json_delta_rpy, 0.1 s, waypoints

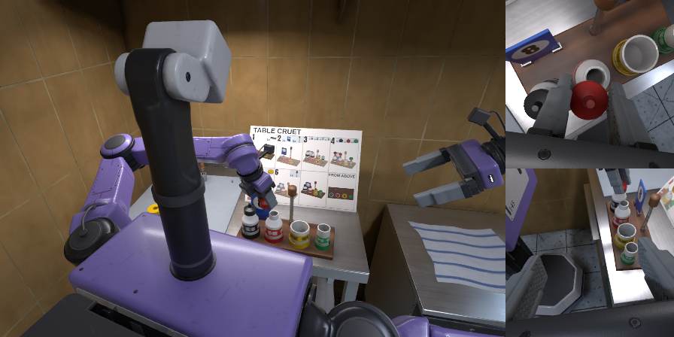R 378 -323 341, -7 84 -53, 98 15 11, 94. L 447 25 166, 37 -20 -91, -49 -87 0, 37. Base. Camera -185 -207 648, 80 35 -48, 38 -92 -3

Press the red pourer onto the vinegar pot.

{"right": {"position": {"x": 0.4, "y": 1.6, "z": 0.0}}, "left": {"position": {"x": -1.3, "y": -8.8, "z": -12.5}, "rotation": {"roll": -0.4, "pitch": 0.2, "yaw": -2.1}, "grip": 0.29}, "base": {"forward": -0.2, "left": 0.0, "turn_left": 0.1}}
